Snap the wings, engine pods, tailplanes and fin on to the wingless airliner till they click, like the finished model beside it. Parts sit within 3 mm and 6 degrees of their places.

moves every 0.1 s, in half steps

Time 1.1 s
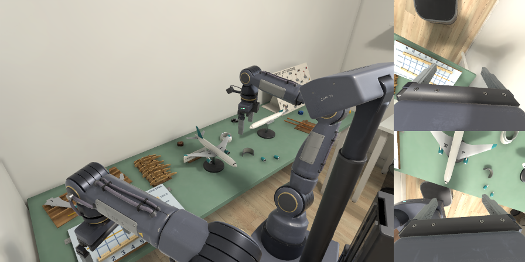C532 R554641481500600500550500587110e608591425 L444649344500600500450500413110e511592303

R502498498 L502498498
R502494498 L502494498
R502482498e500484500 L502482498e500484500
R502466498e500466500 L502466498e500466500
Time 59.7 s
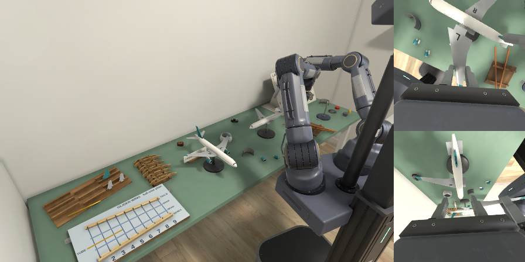C532 R622658584451579463559500420055e690591540 L632661549483598507554503584027e593578488

R504548500 L502546500
R506566503 L504564502502500498500
R506574503 L504572500
R506572501 L504570500
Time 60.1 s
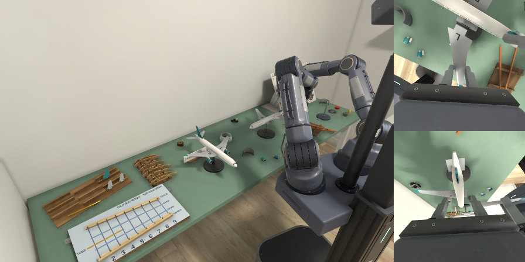C532 R623672585451579463559500420055e690595543 L633674550484598508554502584027e594581492

R504556498502500500500 L502554500
R502536498 L502534498
R500516498 L500514498
R500504498
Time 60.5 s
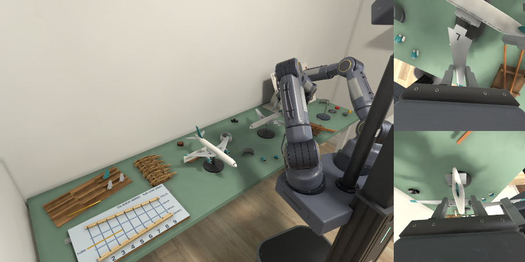C532 R623679585451579464559500420055e689599546 L633681550484598508554502584027e596584495

hold
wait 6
L498500496
hold
L498498498
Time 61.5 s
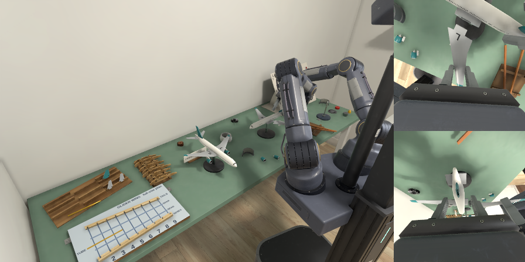C532 R623679585451579464559500420055e689599546 L633681550484598508554502584027e596584495

hold
hold
R495506493 L498504500500498500490
R489516489500498500500 L496510502
R481528484 L493518507
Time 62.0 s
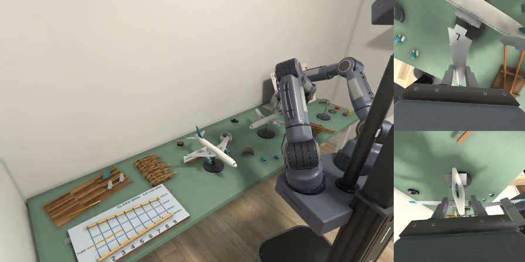C532 R622680584451579464560500420055e689599546 L632682550484598508553502585027e596585496

R478534482 L493520509
R481530484 L493514509
R487518489 L493506507
L496502504
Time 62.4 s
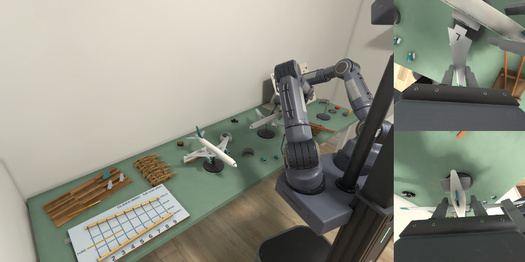C532 R619687582451579463560500420055e687601547 L631685553484598508553502585027e596587498

L496500502
R500498498
R500498498500500500460
R500498498500500500460
R498498498500500500460
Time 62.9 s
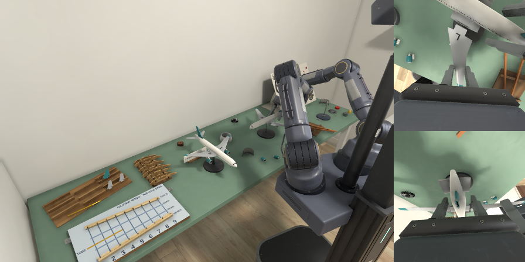C532 R618687581451579463560500420055e687601547 L631686553484598508553502585027e595587498

hold
R500500496500500500460
R500500496500500500465
hold
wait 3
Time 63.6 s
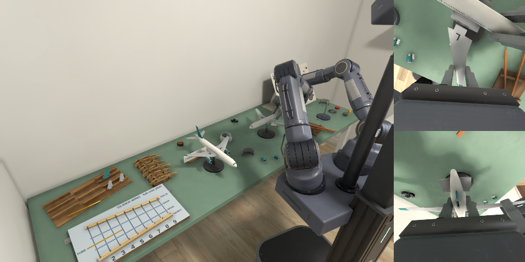C532 R618687581451579464560500420031e687601547 L631686553484598508553502585027e595587498

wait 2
L498500500
L498502502
L496502502
L496500502
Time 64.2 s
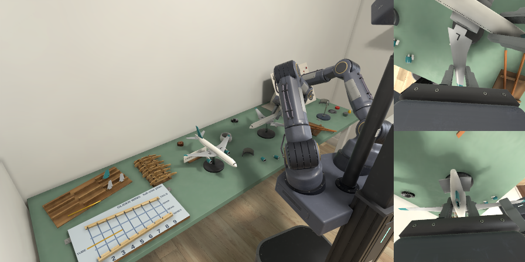C532 R618687581451579464560500420031e687601547 L630686554484598507553502585027e595588499

L496498504
L496498504
L496500504
L496500502
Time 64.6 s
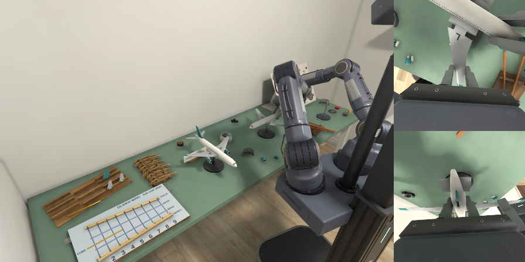C532 R618687581451579464560500420031e687601547 L629686555484598507553502585027e595588499

hold
L498498500
hold
L500498498
hold
R500500496500498500500 L498498500
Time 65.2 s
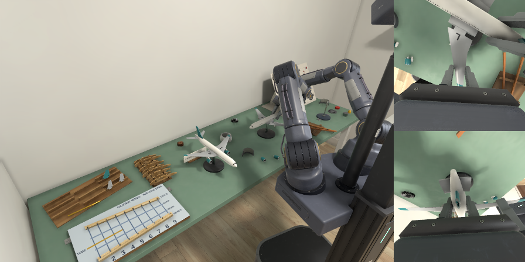C532 R618687581451579463560500420031e687601547 L629686555484598508553502585027e595588499

R500500496500494500500 L496498502
R501498494500492500500 L493500505
R503498494500490500500 L491500507
R505498492500490500500 L491500507
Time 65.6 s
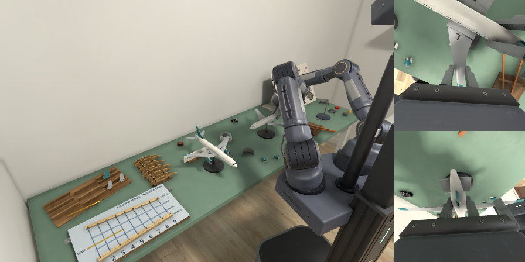C532 R618687581452579462562500422031e686602548 L628686557484598507553502585027e595589500

R505498492500488500500 L489500507
R505498490500486500500 L487500509
R505498490500486500500 L485502509
R505498490500490498500 L487502507
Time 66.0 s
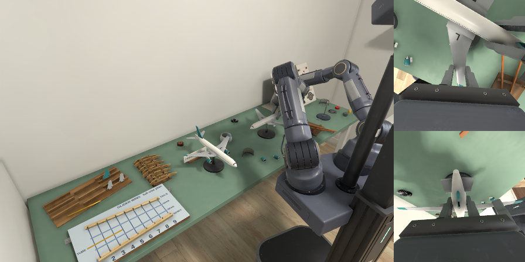C532 R618687581453579461564501423031e686603548 L628686557485599506552502586027e594590500

R505498492500496498500 L490500503
R503498492498500498500 L492500499
R501498494498504498500 L496500498
R500498496498506498500 L498500496
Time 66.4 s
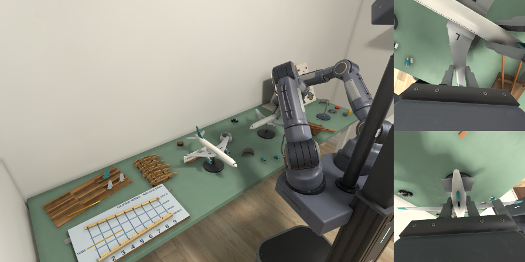C532 R619687581452579462563501422031e686602547 L628686557484599507553502585027e594589500

R500498498500508500500 L501500494
hold
R498500500
hold
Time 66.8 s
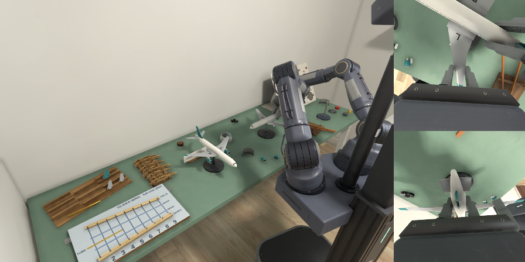C532 R619687581451579463560500420031e687601547 L628686557484598508553502585027e595589500

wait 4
L500500498
hold
R498500500500500500524 L500500498500500500511
hold
hold
hold
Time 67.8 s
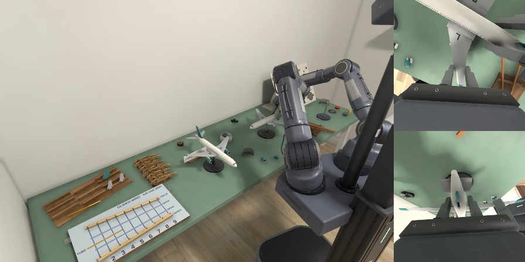C532 R619687581451579463560500420047e687602547 L628686557484598508553502585029e595589500

hold
hold
R500496498 L498496498
R504488500 L500490498
R512480505 L500482496
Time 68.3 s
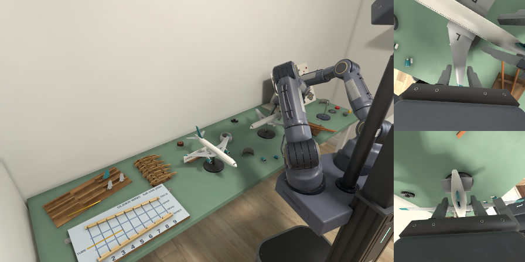C532 R619686582451579463560500420055e687601547 L628686557484598508553502585038e595589500

R525476507504494498500 L499472494
R540476506508484499467 L495464493
R554484501514468501500 L484462494
R565498494518454502500 L477468494
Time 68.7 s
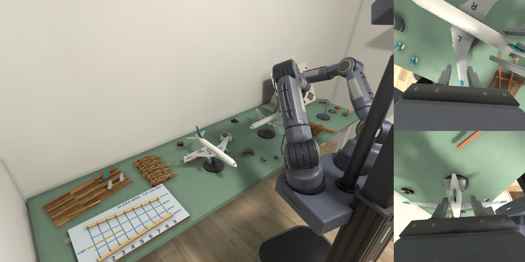C532 R627682583456581462570505428055e690599546 L627679556484598508553502585038e593586497

R574516485522442504500 L474480495
R583528476522432504500 L476492496
R589538471520424502500 L484498496
R586546466516422502500
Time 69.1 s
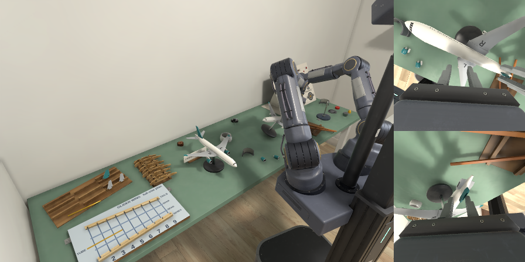C532 R644686581470586459593517468026e696598545 L623677555484598508553502585038e590584495

R586544466514418503500
R583544470512418505500
R576536481513424507500
R565524488515426510500e529498495
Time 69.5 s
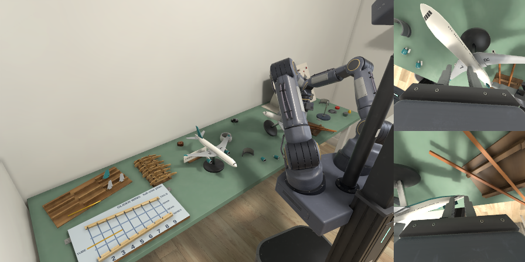C532 R661694575490589456594523526022e701598545 L622676556484598508553502585038e590584494

R554514499523430512500
R541510510531432515500
R528504517537434516500
R522500522541436514500
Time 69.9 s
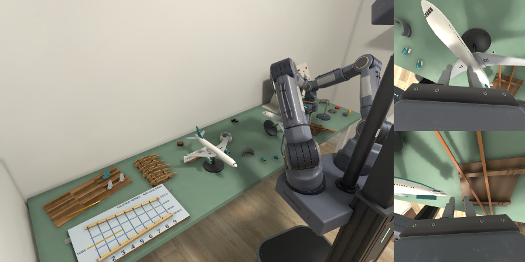C532 R671697577499596474567520572022e708594541 L622676556484598508553502585038e590584494

R518498522537442510500
R514498519532450505500
R511498515524464502500
R507498509516478500500
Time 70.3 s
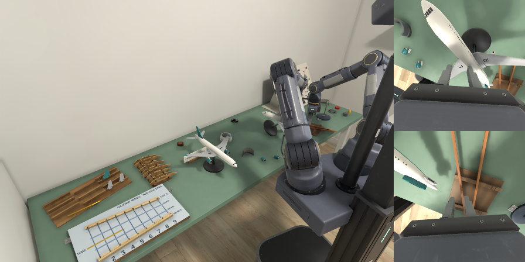C532 R674697581500600497535503593022e712589536 L622676555484598508553502585038e590584494

R504498502508488499500
hold
hold
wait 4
R498500498
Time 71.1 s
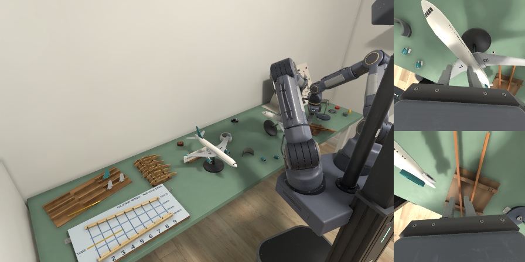C532 R675697582500600500530500595022e712588535 L622676556484598508553502585038e590584494

R498502498
R500506500
R500508500
R500510498
